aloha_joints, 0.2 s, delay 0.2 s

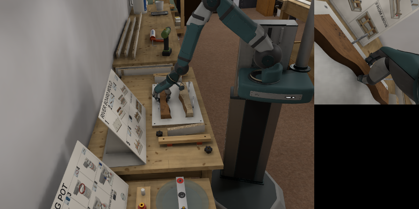R joints 94 40 122 -20 -25, 22 -503 -4, -26 -4 -96, 27 -96 -3, 34, tips 15 18 124, 23 67 126, 7 67 125. Torso joints 714. Base. Camera 1162 -169 732, -80 -26 -54, -27 96 -7
[1.644, 0.706, 2.130, -0.354, -0.442, 0.35, 0.015, 0.018, 0.124, 0.023, 0.067, 0.126, 0.007, 0.067, 0.125, 0.714, 0.000, 0.000, 0.000]

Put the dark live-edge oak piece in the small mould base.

[1.647, 0.710, 2.124, -0.342, -0.448, 0.54, 0.015, 0.011, 0.124, 0.023, 0.080, 0.125, 0.006, 0.078, 0.125, 0.714, 0.000, 0.000, 0.000]
